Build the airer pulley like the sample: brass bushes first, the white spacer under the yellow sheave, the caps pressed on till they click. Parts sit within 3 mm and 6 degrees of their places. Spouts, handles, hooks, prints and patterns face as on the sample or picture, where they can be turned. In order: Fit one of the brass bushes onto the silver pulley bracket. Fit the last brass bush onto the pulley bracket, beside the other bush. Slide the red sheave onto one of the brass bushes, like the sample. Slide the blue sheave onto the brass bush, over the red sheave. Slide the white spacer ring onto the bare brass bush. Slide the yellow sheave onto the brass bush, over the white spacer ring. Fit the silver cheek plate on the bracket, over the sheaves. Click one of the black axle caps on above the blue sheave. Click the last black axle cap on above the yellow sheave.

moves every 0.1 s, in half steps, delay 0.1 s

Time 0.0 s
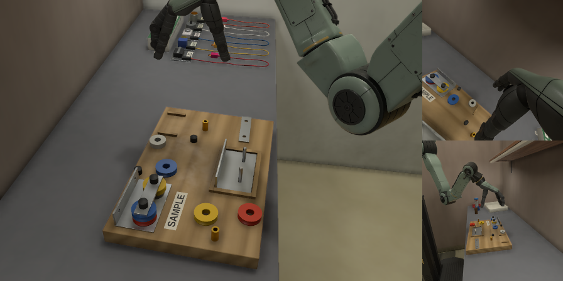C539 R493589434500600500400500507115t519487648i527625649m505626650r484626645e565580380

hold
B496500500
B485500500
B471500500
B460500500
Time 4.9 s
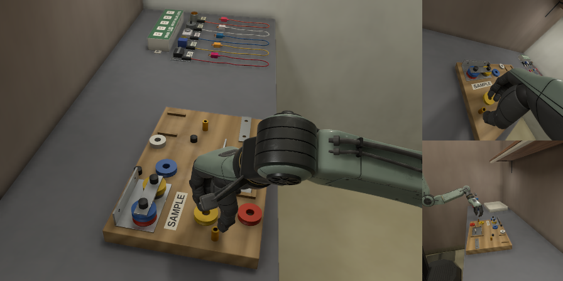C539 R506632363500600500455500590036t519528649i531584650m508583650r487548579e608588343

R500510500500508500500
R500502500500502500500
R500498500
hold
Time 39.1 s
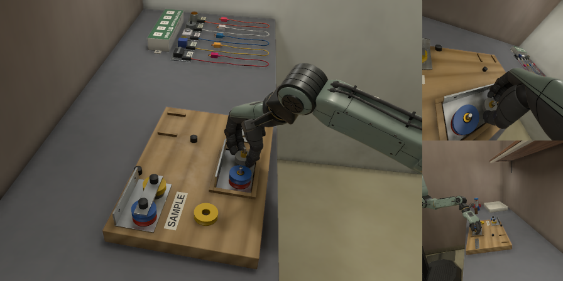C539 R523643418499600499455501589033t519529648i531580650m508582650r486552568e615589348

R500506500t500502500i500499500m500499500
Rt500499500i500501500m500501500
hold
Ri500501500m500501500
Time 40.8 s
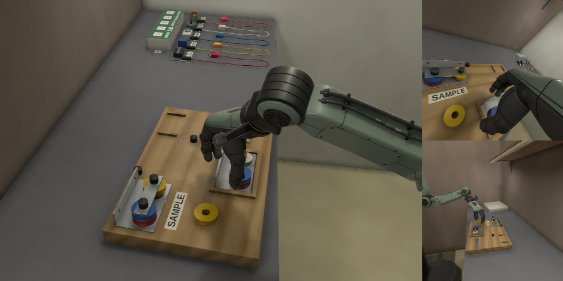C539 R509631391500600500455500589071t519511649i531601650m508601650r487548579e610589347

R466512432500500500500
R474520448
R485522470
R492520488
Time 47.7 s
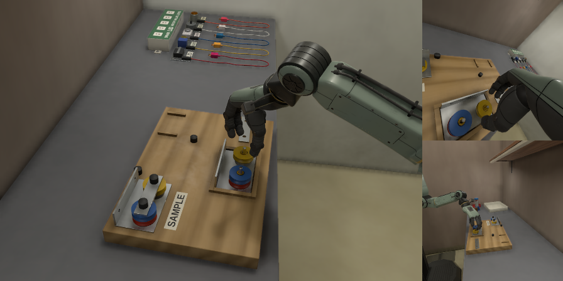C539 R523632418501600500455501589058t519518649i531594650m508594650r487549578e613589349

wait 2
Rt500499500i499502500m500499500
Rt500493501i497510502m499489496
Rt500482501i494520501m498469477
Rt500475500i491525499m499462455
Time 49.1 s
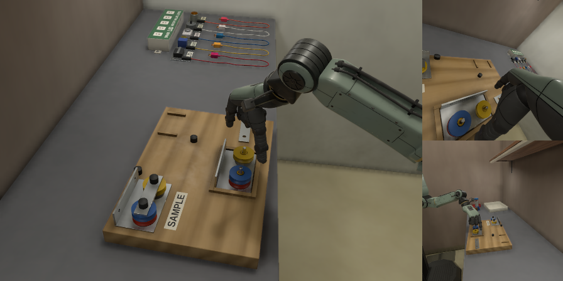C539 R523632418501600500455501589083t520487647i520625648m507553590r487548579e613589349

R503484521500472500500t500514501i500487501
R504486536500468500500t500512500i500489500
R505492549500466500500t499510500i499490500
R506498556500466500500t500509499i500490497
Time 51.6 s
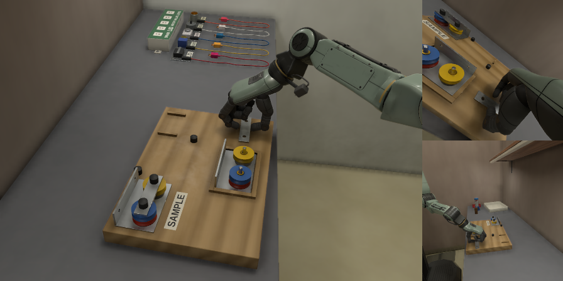C539 R527649449500600499401500515013t522533629i523578630m507553589r487548580e602582376

Rt500503500i501495500
R500500500t500504500i501495500
Rt500500499i500499499
Rt500503498i500497498m500500498r500500498
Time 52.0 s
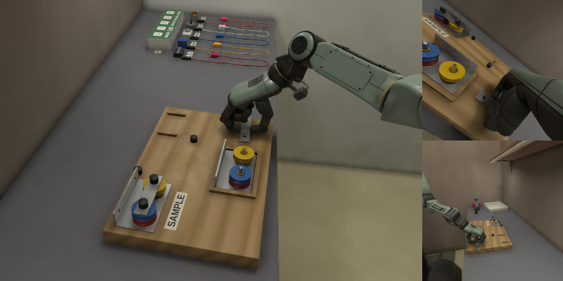C539 R527650449500600500401500515010t522535630i524574631m508553589r487548580e602582376

Rm500500496r500500496
Rt501505498i501495498
Rm500500496r500500496
Rt500505498i501494498m501500496r500500497
R500498500i501493497r500500497
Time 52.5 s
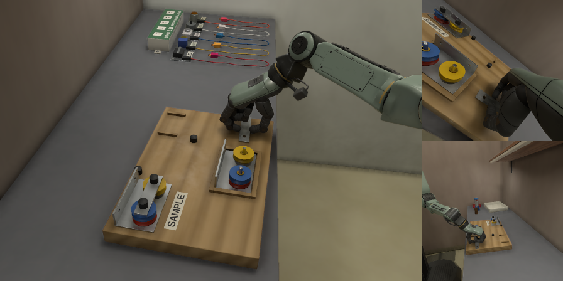C539 R527650449500600500401500515010t523535629i524575631m508553585r487548576e602582376

R500492500t500506497i501492497m500500496r500501497
R500476497t500508497m500500496r500501497
R499458493
R496444477500502500500i502491496m500501497r500501497
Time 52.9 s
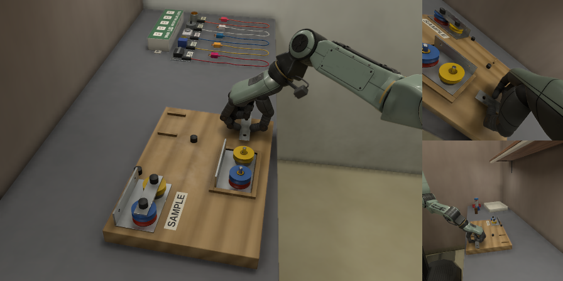C539 R527648448500600500401500515010t522535629i524574631m508553580r487549572e602582376

R494438453
R490444430500502500500
R488458415t501508496m500500499r500501498
R486472407500502500500
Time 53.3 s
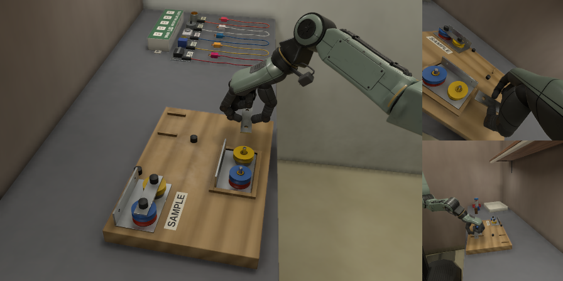C539 R525636439500600500401500517010t522535629i525574631m508554577r487550569e605585368

R485484402
R487492408499502498500
R490496424
R492498444498502501500
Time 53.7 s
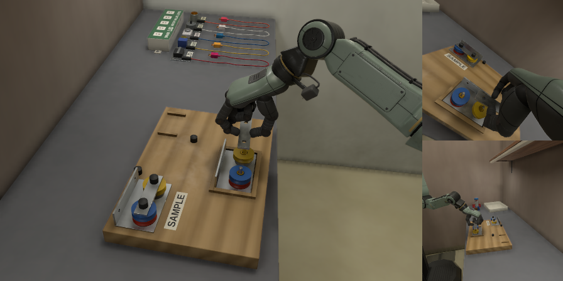C539 R522631418501600501402500519010t522535629i525574631m508554576r487551567e611588355

R494498463
R497500479
R499500493
hold
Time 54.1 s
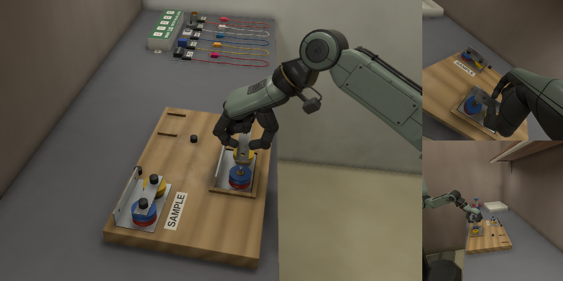C539 R521631409500600501402500520010t522535629i525574631m508554576r487551567e614589350

hold
R500512500496504498500
R500526500493508498500
R500530500496506498500
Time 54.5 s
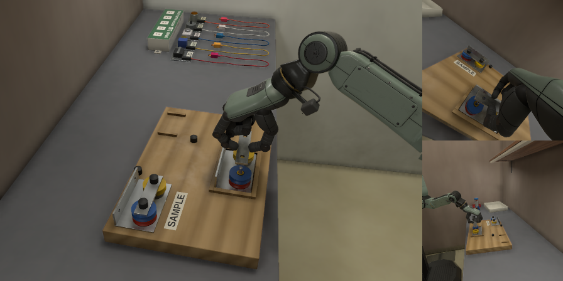C539 R521633408501600498402501522010t522535629i525574631m508554576r487551567e614589351

R500526500
R500518500
R500510500
R500508500
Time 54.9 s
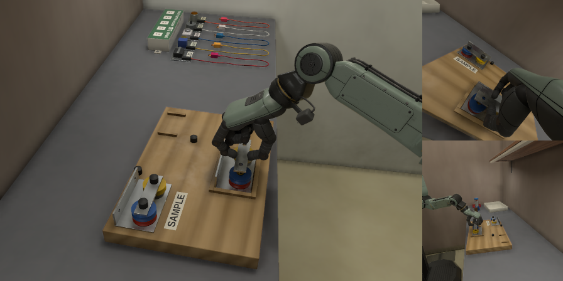C539 R521638409501600497403502523010t522535629i525574631m508554576r487551567e614589350

R502510499
R500512500
R500514500
R500508500
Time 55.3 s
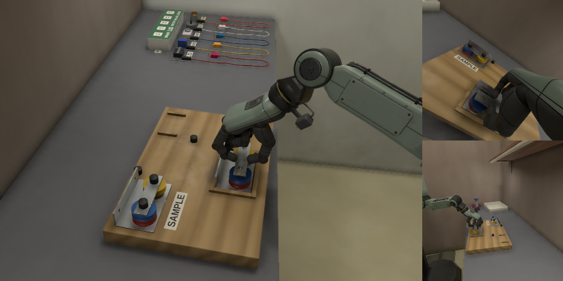C539 R521641409501600497403502523010t522535629i525574631m508554576r487551567e614589350

hold
hold
R500502500t501504498i500496498
R500506500t499500500i500499500
Rt500499500i500501500
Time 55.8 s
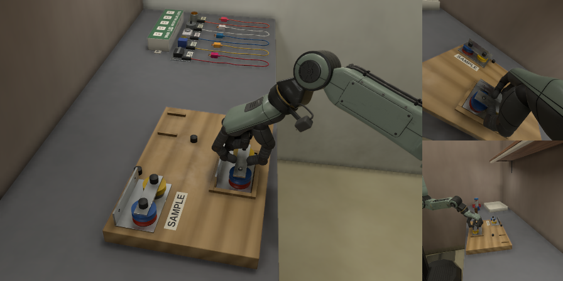C539 R521642409501600497403502523010t522535629i525574631m508554576r487551567e614589350

R500502500
R500500500t500498500i500502500
R500496500t500496500i499506500m500499505r500498505
R500488500t500493501i498509499m500500507r500497507
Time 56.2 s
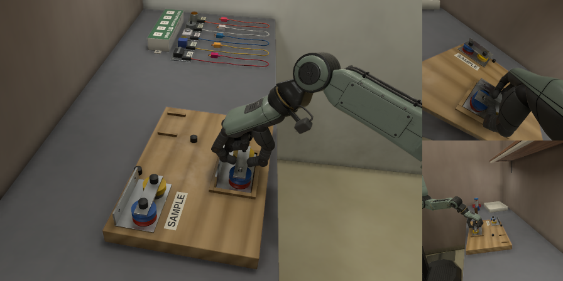C539 R521642409501600497403502523012t522534629i525575631m508554576r487551567e614589350

R500480500t500495500m500500507r500497508
R500472500t500498499m500500507r500500507
R500466500t500501499m500499506
R500464500m500499505r500501503
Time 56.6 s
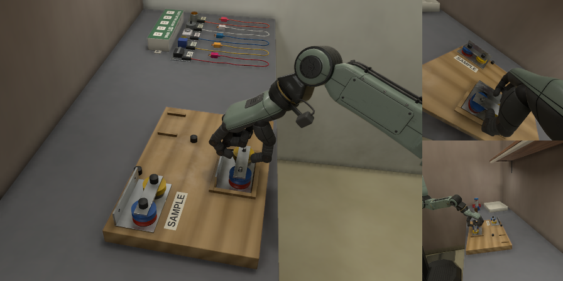C539 R521638409501600497403502523022t522528629i523584630m508553585r487548576e614589350

R500468500
R500480500
Rr500500501
hold
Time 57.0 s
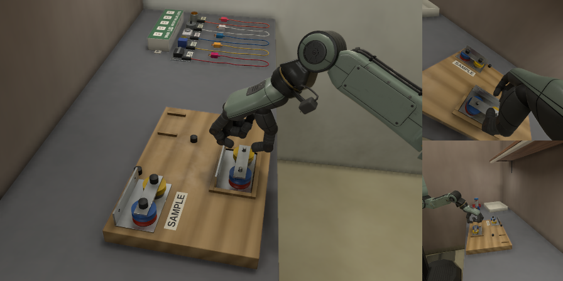C539 R521632409501600497403502523020t522529629i523584630m508552589r487549579e614589351

hold
Rt500499501i500501503m500500501
Rt501493509i500510512m499501513
Rt501479518i501525519m498512537
Rt501469518i505534515m499545554
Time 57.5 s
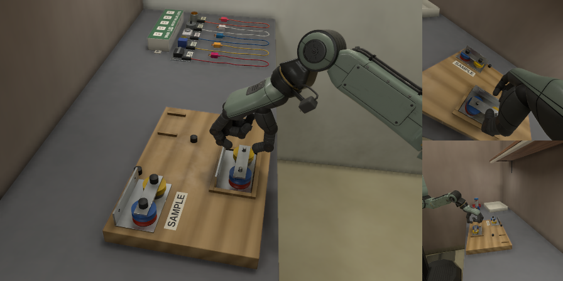C539 R521632409501600497403502523028t523525635i522591639m508552598r487549580e614589351

Rt498468509i507525506m501569544
Ri507510500m502551522
Rt497491499i504506499m502529503
Rt498496499m501512499
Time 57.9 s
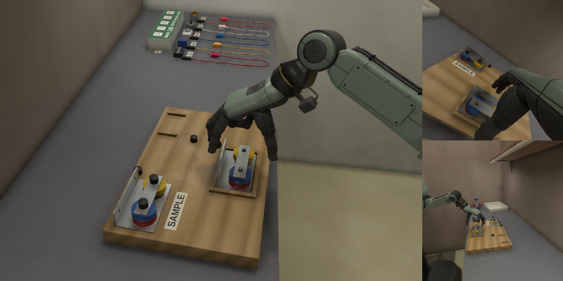C539 R521632409501600497403502523109t521490648i530621650m508616651r487549580e614589351

hold
hold
R493490498500502500500t500504501i500494501m500494500
R483482499500506500500t500508501i500490501m500490500
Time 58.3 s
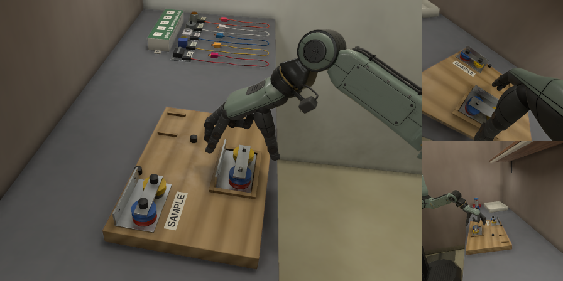C539 R521631409501600497403502524115t520488648i531625649m509625649r487549580e614589351

R460482500501508502500t500510500i500488500m500487500
R439488500501508502500t500510500i500490500m500489500
R422496498500508500500t500510500i500490500m500489500
R412500499502508499500t500511500i500490500m500489500
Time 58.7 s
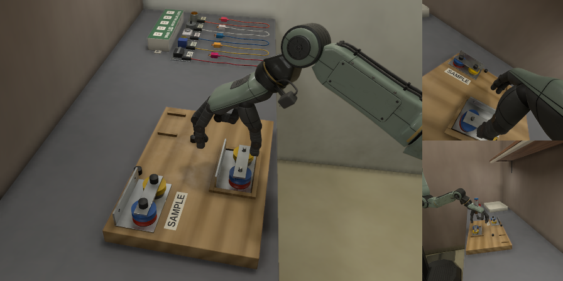C539 R511628408501600497404501529091t520500649i530610650m508610650r487549580e609588354

R408500497503508500500t500511500i500489500m500489500
R408498497501508502500t500511500i500489500m500489500
R408498497501510502500t500511500i500489500m500489500
R408500497503510503500t500510500i500489500m500489500
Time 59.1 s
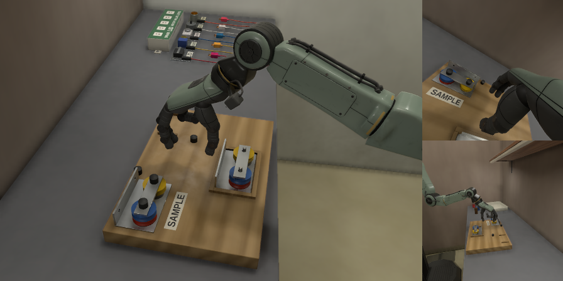C539 R490628408502600498406502535064t520513649i530597650m508596650r487549580e595584360

R409502499503508503500t500510500i500495500m500495500
R411506500501508502500t500502500i500495500m500496500
R426516500501508502500t500501500r500500499
R445524497503508503500i500499500m500499500r500499500
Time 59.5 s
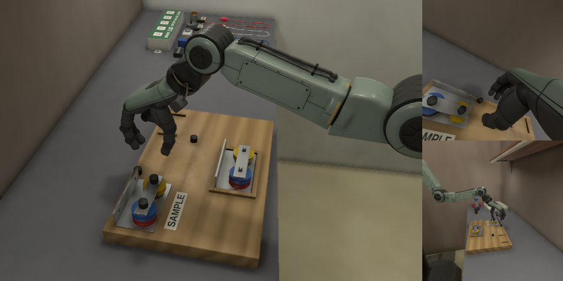C539 R470629408501600499409502541046t520522649i530588650m508587650r487549580e579578364

R470526499503508503500t500504500i500499500
R487520500i500498500m500498500
R498512501501502502500t500501500i500499500m500500501
Rt500501500r500501500
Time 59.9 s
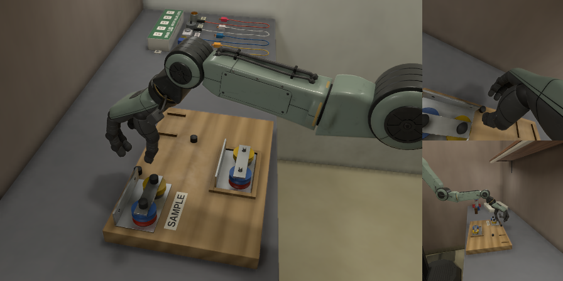C539 R464634407501600500411501545042t520525649i530586650m508586650r487548580e572574365

Ri500501500m500501500
hold
R500504500t500502500i500498500m500497500
R500522500t500505500i500494500m500493500
R502542499t500508500i500491500m500490500
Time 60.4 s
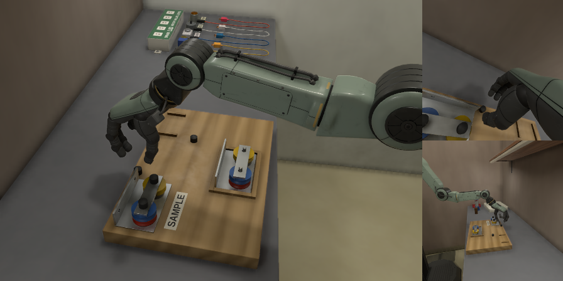C539 R464635408500600500411500546042t520525649i530586650m508586650r487549580e573574364

R502544499t499510500i500489500m500489500
R500536500t499511500i500489500m500489500
R500522500t500510500i500494500m500494500
R500512500t500504500i500495500m500496500
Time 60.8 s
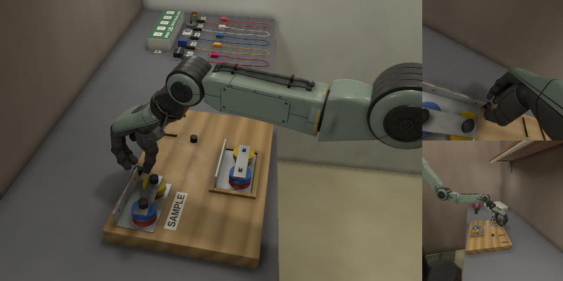C539 R464643407500600500411500546018t519536649i531574650m508573650r487549580e572574365

hold
Rt500503499i500497499m500497499r500500499
Rt501508497i499496498m499495497r500500496
Rt501510497i499495498
